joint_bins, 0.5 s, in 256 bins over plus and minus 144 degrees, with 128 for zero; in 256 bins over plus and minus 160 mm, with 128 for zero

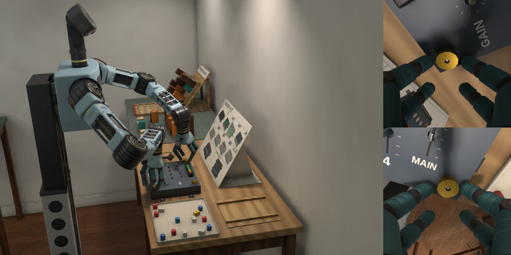R joints 42 50 -78 123 -121 92 -41, 286 -164 65, -18 -7 -98, 38 -93 0, 30, tips 19 -23 131, 19 23 131, -19 23 131, -19 -23 131. L joints 69 20 -97 84 63 -81 41, 476 83 64, 9 17 -98, -88 48 0, 29, tips 18 23 131, 19 -23 131, -19 -23 131, -19 23 131. Torso joints 831. Base. Camera 181 -1826 902, 16 93 -34, 98 -18 -4

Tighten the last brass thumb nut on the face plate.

136 127 116 131 119 127 79 69 128 128 128 128 128 128 128 128 128 128 128 128 123 126 137 122 133 122 177 66 128 128 128 128 128 128 128 128 128 128 128 128 128 128 128 128
